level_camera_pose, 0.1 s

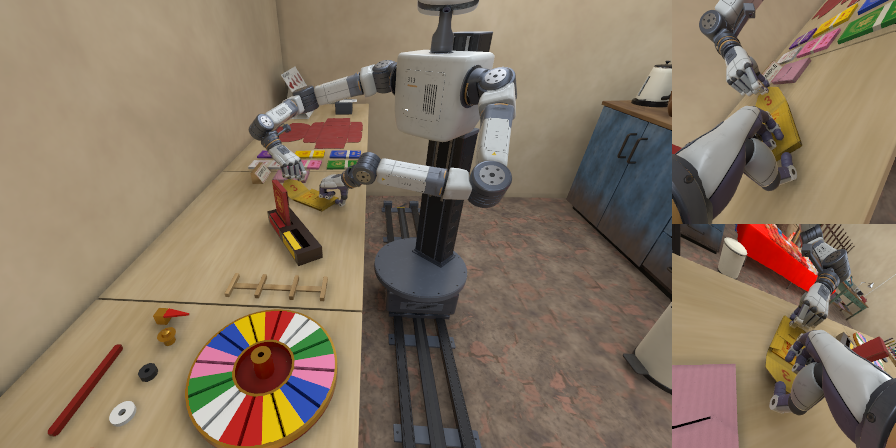R -167 487 1057, 9 99 -7, 78 -12 -62, 21, tips 17 21 107, 17 70 108, 6 43 74, -10 41 66, -21 39 60. L -33 519 950, -20 97 15, 76 25 -60, 12, tips 18 -28 106, 17 -66 108, 7 -44 75, -9 -40 66, -21 -39 59. Base. Camera 525, -2 54 84, 100 4 0
R458622514509599493578488438021t500500500i500500500m500500500r500500500l500500500 L492630487480597515576525440012t500500500i500500500m500500500r500500500l500500500 B500500500

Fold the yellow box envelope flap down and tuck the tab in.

R461618512514598489577482439016t500504499 L492632487481597515576524440013i499498503
